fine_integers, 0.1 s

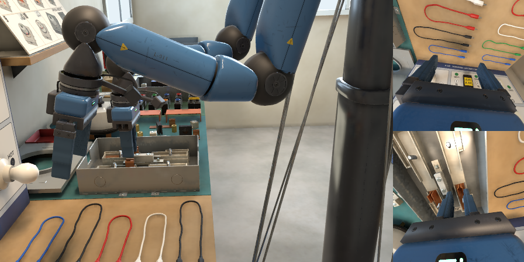R 479 3 90, 1 0 -100, 8 100 0, 26. L 526 306 202, 24 5 -97, -1 100 5, 94. Base. Camera 303 926 475, 0 -94 -35, -100 1 -3
47926,323,8998,1252,31314,46,2569,52571,30563,20240,-14,28978,714,9400,0,0,0

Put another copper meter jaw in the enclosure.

47391,-2306,10647,4814,30973,24,3069,52554,30520,20260,-13,28975,724,9400,-9,-18,-3
